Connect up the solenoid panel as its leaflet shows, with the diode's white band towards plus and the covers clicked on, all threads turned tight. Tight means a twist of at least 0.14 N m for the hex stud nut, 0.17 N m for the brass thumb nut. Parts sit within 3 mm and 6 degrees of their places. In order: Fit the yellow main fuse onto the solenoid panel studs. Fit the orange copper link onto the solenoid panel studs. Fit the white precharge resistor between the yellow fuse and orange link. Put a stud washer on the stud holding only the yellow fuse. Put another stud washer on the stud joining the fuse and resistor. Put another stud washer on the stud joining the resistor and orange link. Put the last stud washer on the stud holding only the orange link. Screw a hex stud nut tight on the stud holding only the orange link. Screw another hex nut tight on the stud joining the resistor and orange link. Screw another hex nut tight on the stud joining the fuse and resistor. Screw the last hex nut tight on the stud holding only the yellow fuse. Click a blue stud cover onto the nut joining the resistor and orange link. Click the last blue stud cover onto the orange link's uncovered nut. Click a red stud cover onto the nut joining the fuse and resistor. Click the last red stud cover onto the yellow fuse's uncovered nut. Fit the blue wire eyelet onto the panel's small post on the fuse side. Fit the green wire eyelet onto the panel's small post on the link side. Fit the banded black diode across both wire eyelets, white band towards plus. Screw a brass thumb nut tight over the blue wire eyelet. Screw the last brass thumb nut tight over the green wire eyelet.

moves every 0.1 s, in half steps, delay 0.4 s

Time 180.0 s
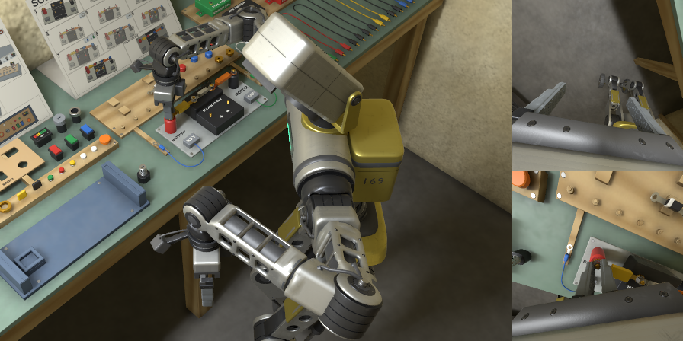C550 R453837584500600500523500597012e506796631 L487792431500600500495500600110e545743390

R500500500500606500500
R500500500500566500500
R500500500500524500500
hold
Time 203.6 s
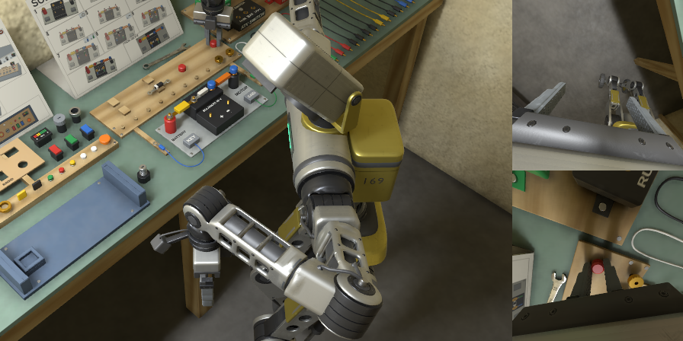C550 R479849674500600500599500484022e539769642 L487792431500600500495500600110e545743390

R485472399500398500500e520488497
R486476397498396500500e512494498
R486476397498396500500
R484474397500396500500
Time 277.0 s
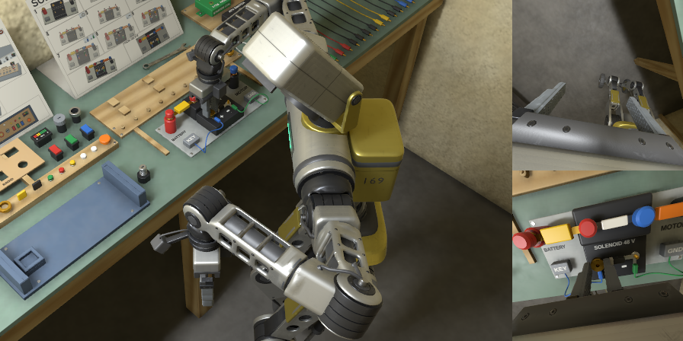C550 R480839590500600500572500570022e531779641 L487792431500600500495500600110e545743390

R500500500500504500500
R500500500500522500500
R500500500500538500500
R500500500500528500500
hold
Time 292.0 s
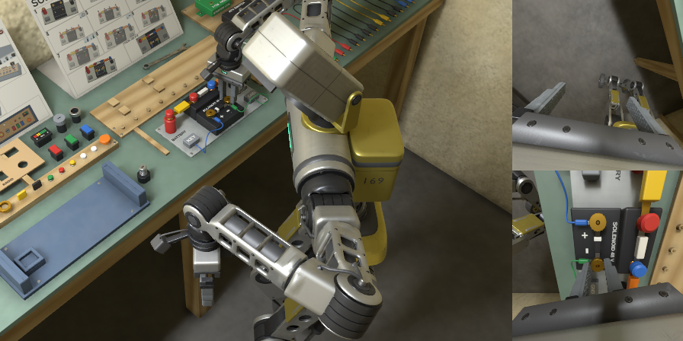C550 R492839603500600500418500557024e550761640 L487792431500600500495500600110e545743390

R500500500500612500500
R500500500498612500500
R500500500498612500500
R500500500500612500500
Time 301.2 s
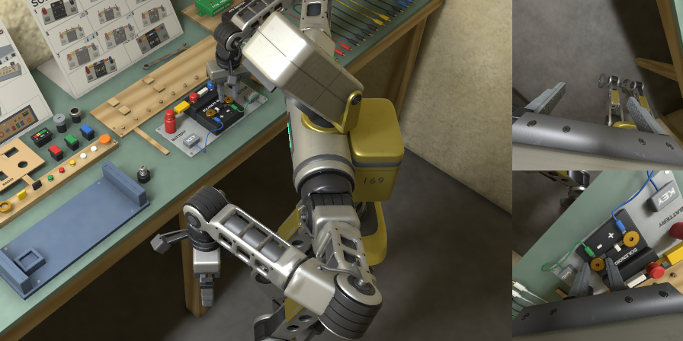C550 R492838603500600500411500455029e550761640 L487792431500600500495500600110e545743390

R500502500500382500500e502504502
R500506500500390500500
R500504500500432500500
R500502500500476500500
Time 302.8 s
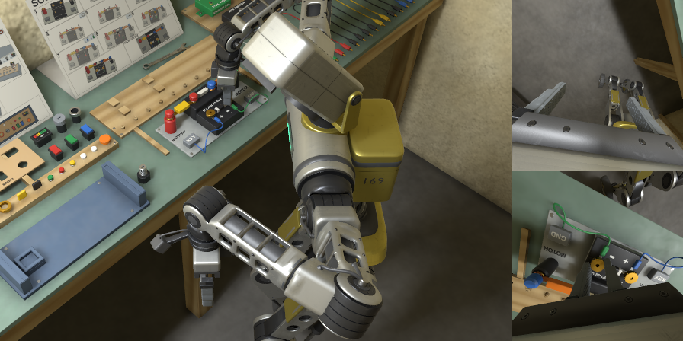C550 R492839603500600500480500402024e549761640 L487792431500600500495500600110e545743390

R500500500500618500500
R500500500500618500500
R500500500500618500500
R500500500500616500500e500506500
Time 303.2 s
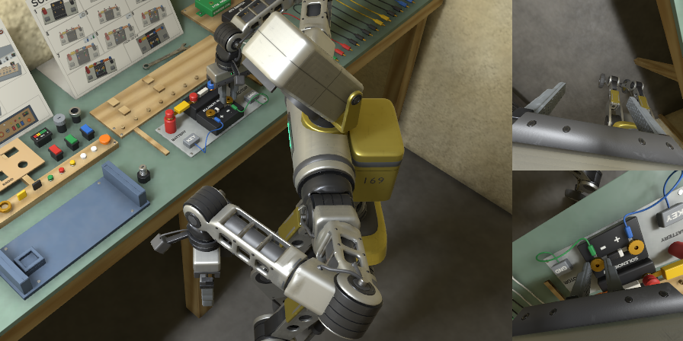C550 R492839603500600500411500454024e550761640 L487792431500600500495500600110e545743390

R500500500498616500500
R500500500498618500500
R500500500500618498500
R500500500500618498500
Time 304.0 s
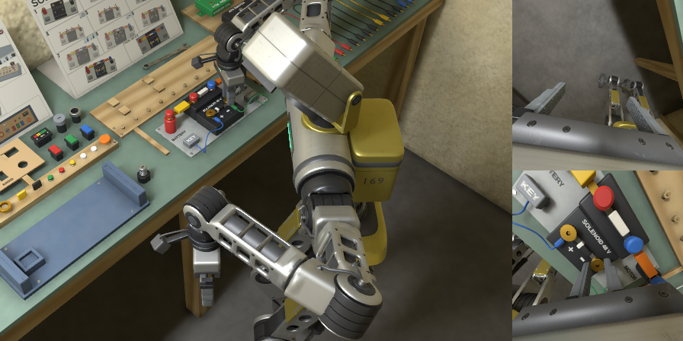C550 R492839603500600500473500596024e550761640 L487792431500600500495500600110e545743390

R500500500500618500500
R500500500500618500500
R500500500498618500500
R500500500498618500500e504506499
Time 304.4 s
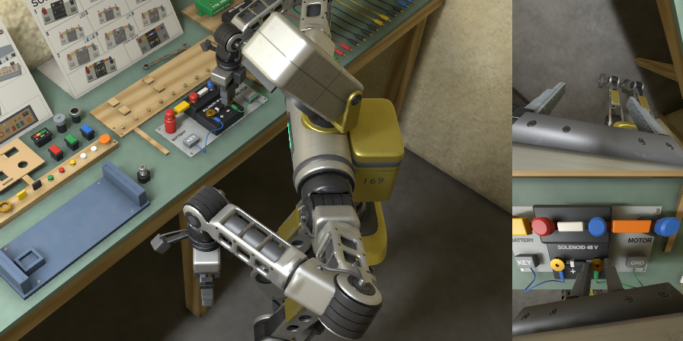C550 R492839603500600500558500581024e550762640 L487792431500600500495500600110e545743390

R500500500500610500500
R500500500500568500500
R500500500500524500500
hold
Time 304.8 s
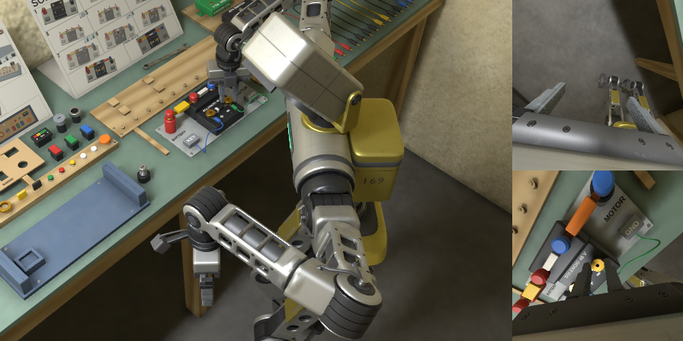C550 R492839603500600500600500506024e550761640 L487792431500600500495500600110e545743390

hold
R500500500500482500510
R500498500500458500505
R500496500500426500500
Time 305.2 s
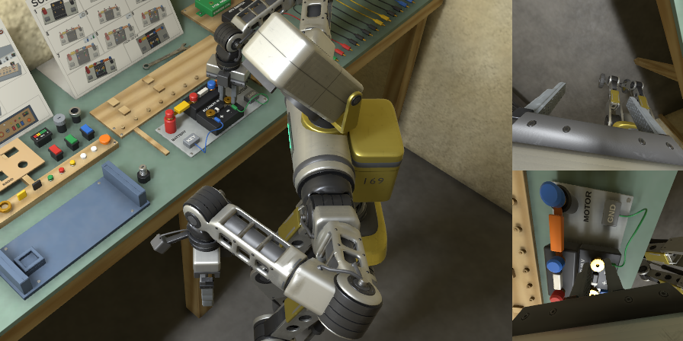C550 R492839603500600500594500465024e550762640 L487792431500600500495500600110e545743390

R500494500500398500500
R500496500500386500500
R500500500500384502500
R500500500500382502500e502504500
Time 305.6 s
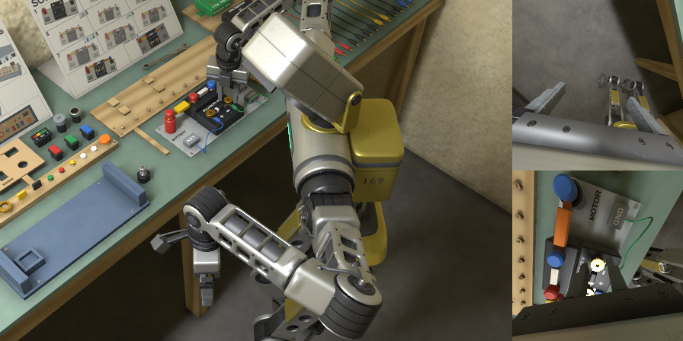C550 R492839603500600500599500486029e550762640 L487792431500600500495500600110e545743390

R500500500500382500500
R500500500500382500500
R500500500500382500500
R500500500500382502500
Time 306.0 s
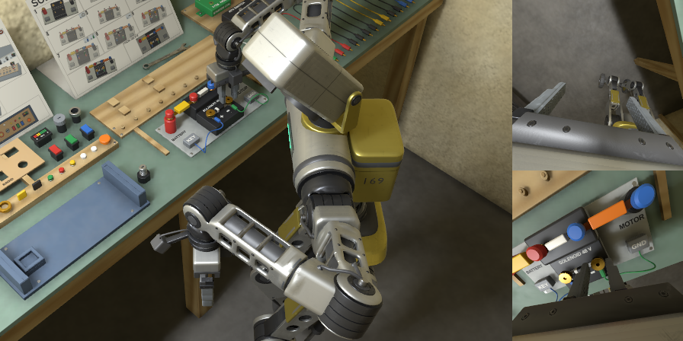C550 R492838603500600500575500566029e550761640 L487792431500600500495500600110e545743390

R500500500500384502500
R500500500500384500500
R500500500500382500500e502506502
R500500500500382500500
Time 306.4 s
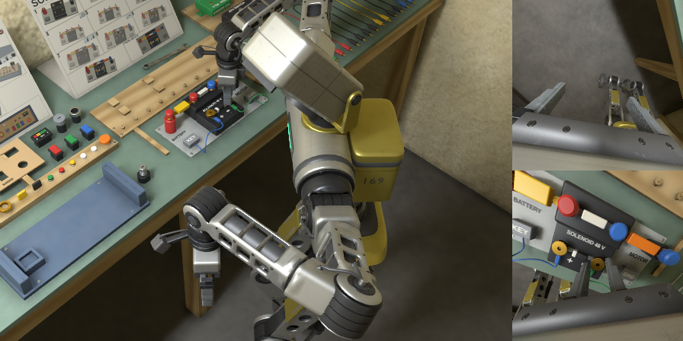C550 R492838603500600500496500600029e550762640 L487792431500600500495500600110e545743390

R500500500500382500500
R500500500500382500500
R500500500500382502500
R500500500500382500500
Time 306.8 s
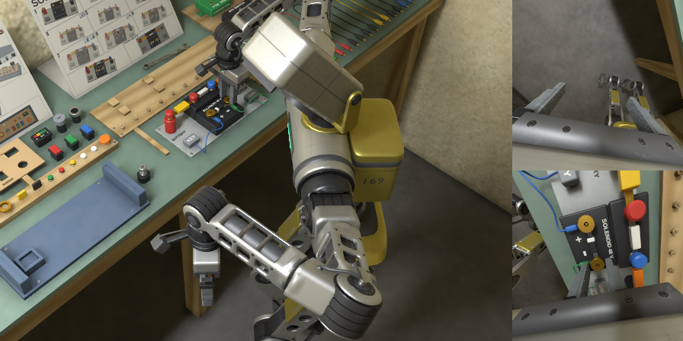C550 R492838603500600500420500560029e550762640 L487792431500600500495500600110e545743390

R500500502500384500500
R500500500500384500500e502504502
R500500500500382502500
R500500500500382500500
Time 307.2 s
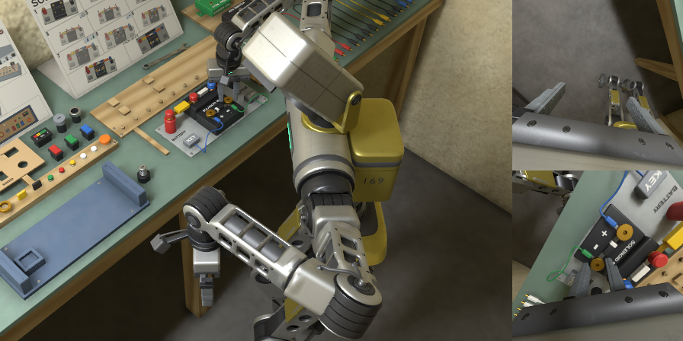C550 R492838603500600500403500475029e550761640 L487792431500600500495500600110e545743390

R500500500502382500500
R500504500500382500500
R500506500500390500500
R500504500500432500500
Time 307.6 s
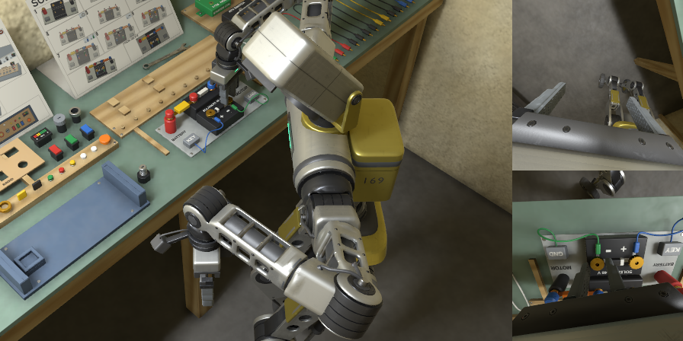C550 R492838603500600500458499409029e550761640 L487792431500600500495500600110e545743390

R500500500500476500500
hold
hold
R500500500500504500471
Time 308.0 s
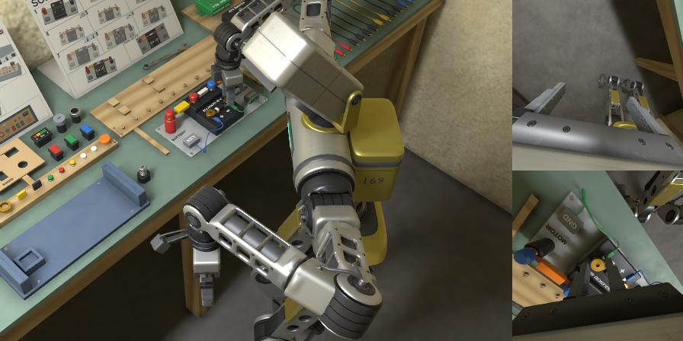C550 R492839603500600500538500407029e549761640 L487792431500600500495500600110e545743390

R500500500500514500500
R500500500500554500500e504506501
R500500500500594500500
R500500500500610500500
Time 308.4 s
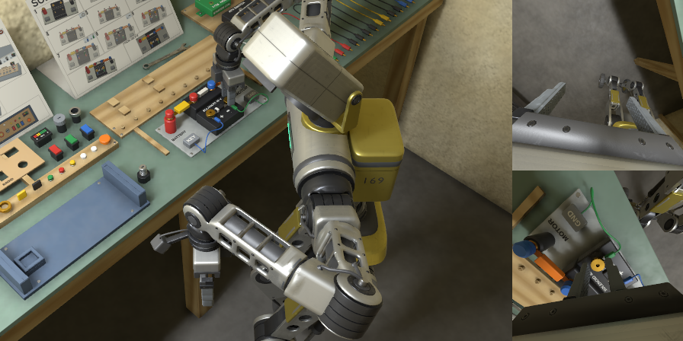C550 R492839603500600500542500409029e549761640 L487792431500600500495500600110e545743390

R500500500500614500500
R500500500500616500500
R500500500500616500500
R500500500500614500500e502506502
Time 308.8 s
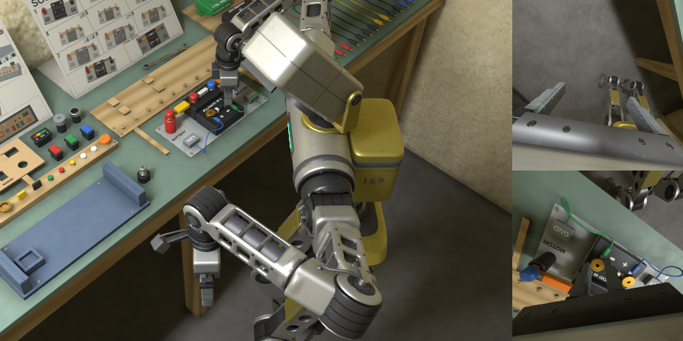C550 R492839603500600500494500400024e550761640 L487792431500600500495500600110e545743390

R500500500500614500500
R500500500500616500500
R500500500500616500500
R500500500500614500500
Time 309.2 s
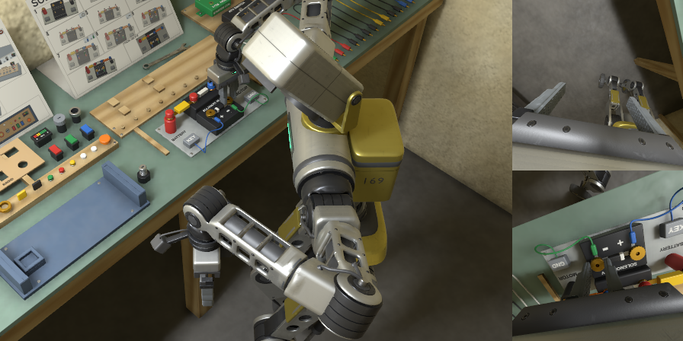C550 R492839603500600500420500441024e550761640 L487792431500600500495500600110e545743390

R500500500498614500500
R500500500498616500500
R500500500500616498500e500508502
R500500500500614498500
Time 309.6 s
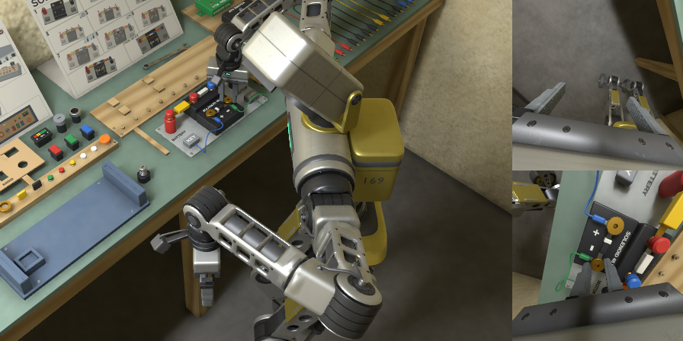C550 R492839603500600500403500523024e550762640 L487792431500600500495500600110e545743390

R500500500500614500500
R500500500500616500500
R500500500500616500500
R500500500500614500500
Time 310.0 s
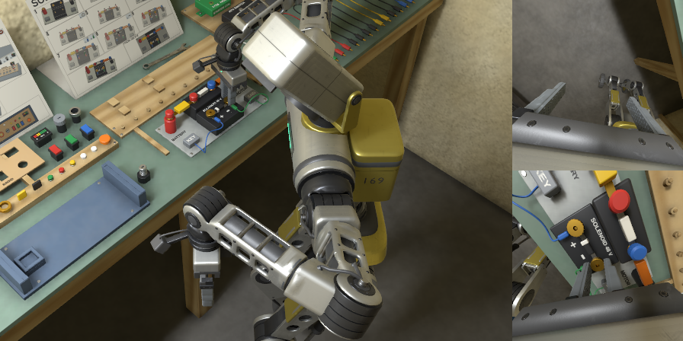C550 R492839603500600500455500589024e550762640 L487792431500600500495500600110e545743390

R500500500500610500500
R500500500500590500500e502506502
R500500500500562500500
R500500500500532500500
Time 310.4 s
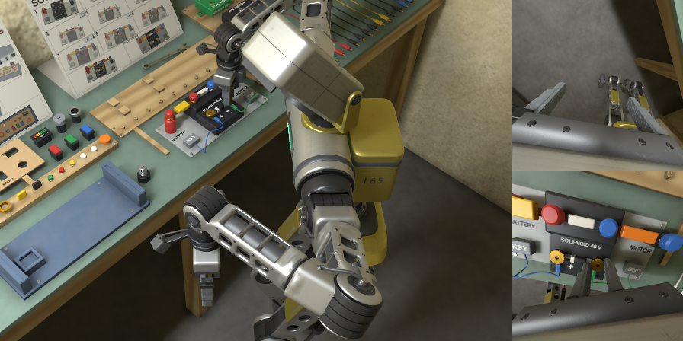C550 R492839603500600500539500592024e550762640 L487792431500600500495500600110e545743390

hold
R500500500500502500500
hold
hold
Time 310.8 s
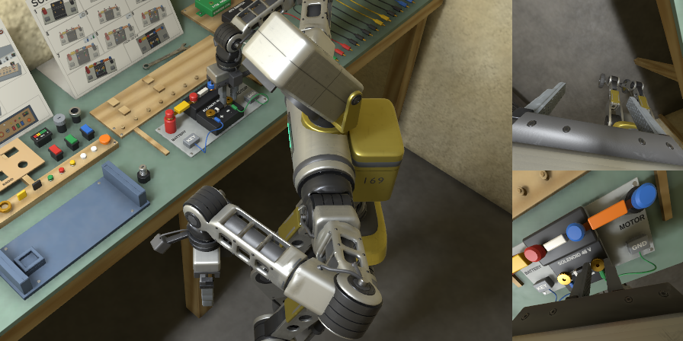C550 R492839603500600500584500555024e550762640 L487792431500600500495500600110e545743390

R500500500498542500500
R500500500498578500500
R500500500500558500500
hold
hold
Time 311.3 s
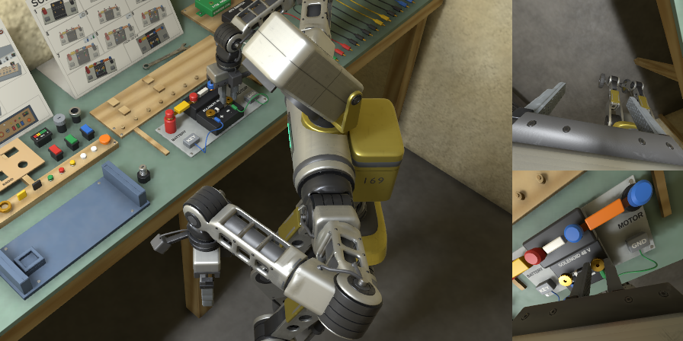C550 R492839603500600500585500553024e550762640 L487792431500600500495500600110e545743390

hold
R500500498500542500500
R500500498500578500500
R500500498498558500500
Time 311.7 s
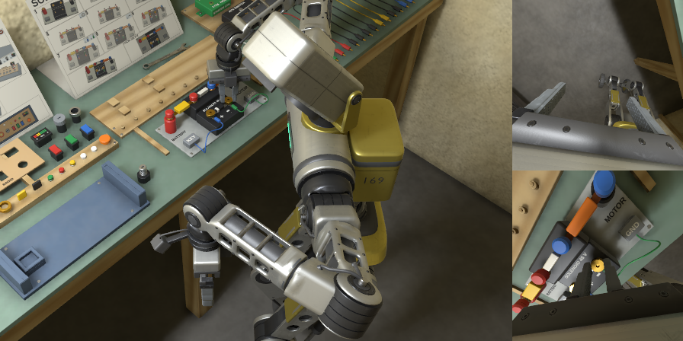C550 R492839603500600500598500518022e550762640 L487792431500600500495500600110e545743390

R500500498498522500500
hold
hold
R500500498500516500500
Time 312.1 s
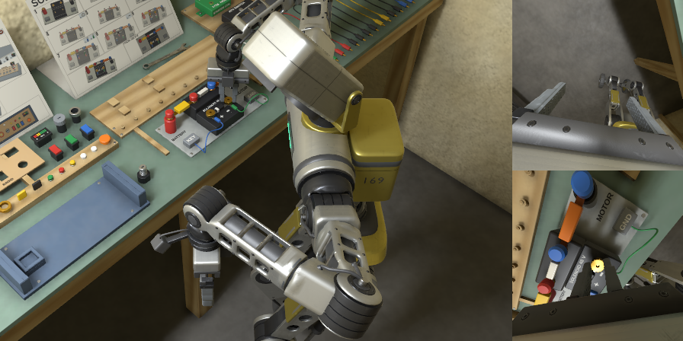C550 R492839603500600501599500489022e550762640 L487792431500600500495500600110e545743390

R500500498500530500500
R500500498498524500500
hold
hold
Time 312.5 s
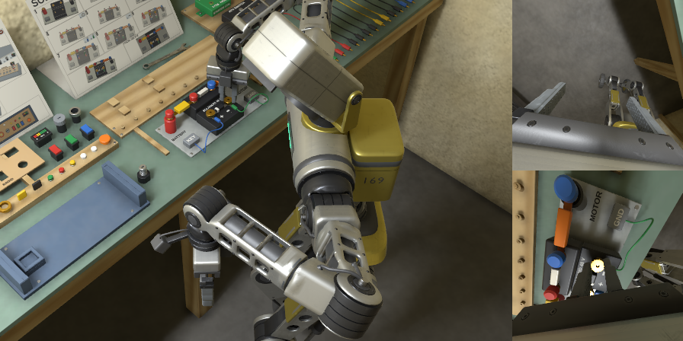C550 R492839603500600500598500480022e550762640 L487792431500600500495500600110e545743390

R500500498500502500538
hold
hold
hold
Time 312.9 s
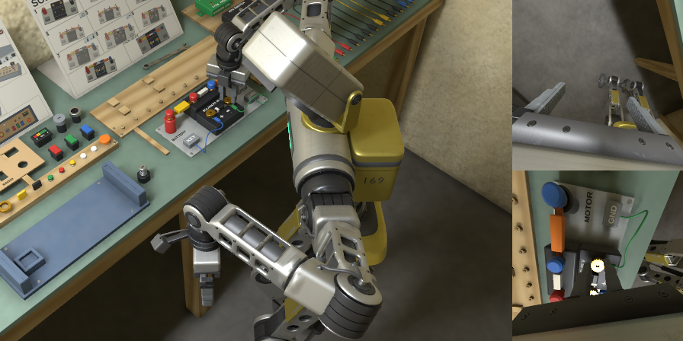C550 R492839603500600500594500466022e550762640 L487792431500600500495500600110e545743390

R498500502
R500488500
R500476500500494500500
R496458499500468500500e512506500
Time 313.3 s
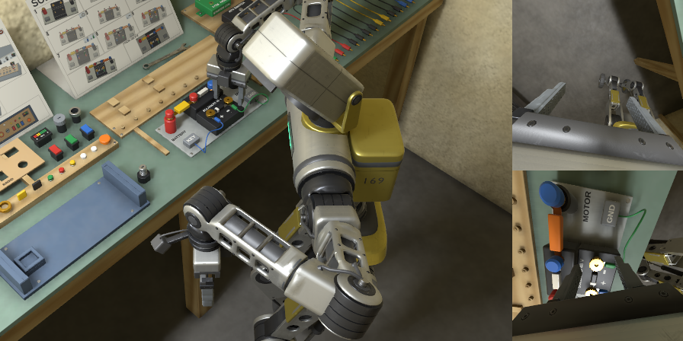C550 R492839602500600500594500466060e550762640 L487792431500600500495500600110e545743390

R493444497500438500500
R491436495500420500500
R491436495500412500500
R491440493500412500500
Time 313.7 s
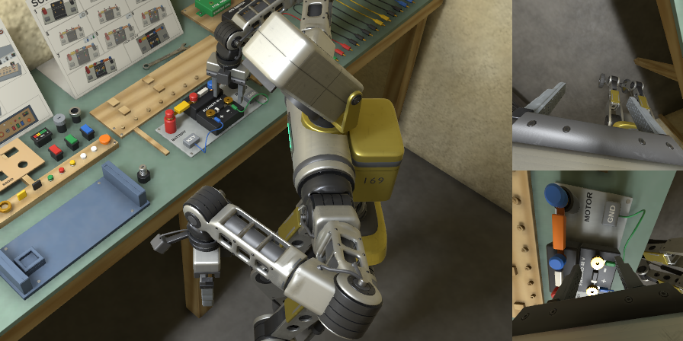C550 R492837603500600500594500467060e551761640 L487792431500600500495500600110e545743390

R491444493500418500500
R491456497500436500500
R496470499502456500500
R498486498500478500500
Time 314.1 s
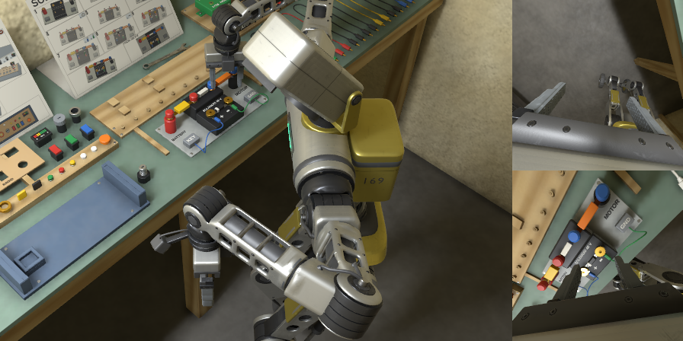C550 R490823602499600500598501522060e552763640 L487792431500600500495500600110e545743390

R498496500500494500500
R500500500
hold
hold
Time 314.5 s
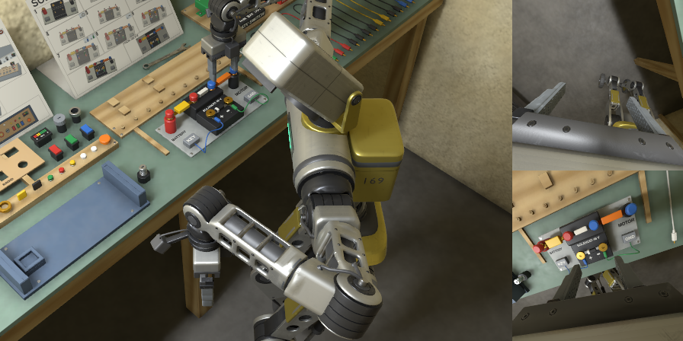C550 R489813601500600500575500566060e549765641 L487792431500600500495500600110e545743390

hold
hold
hold
hold
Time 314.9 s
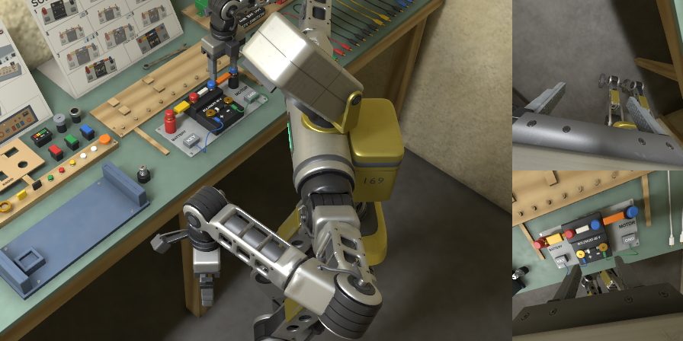C550 R489813601500600500574500568060e548765641 L487792431500600500495500600110e545743390

hold
hold
hold
hold
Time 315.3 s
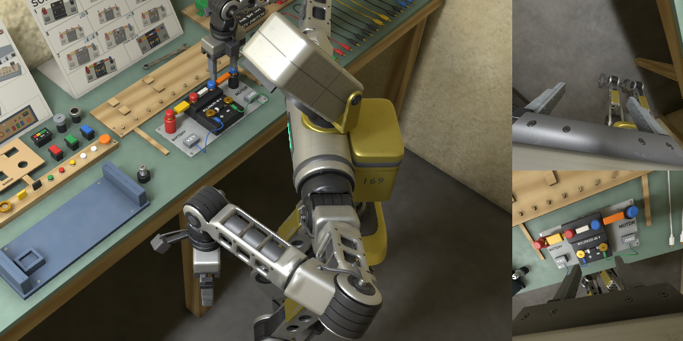C550 R489813601500600500574500568060e548765641 L487792431500600500495500600110e545743390

done
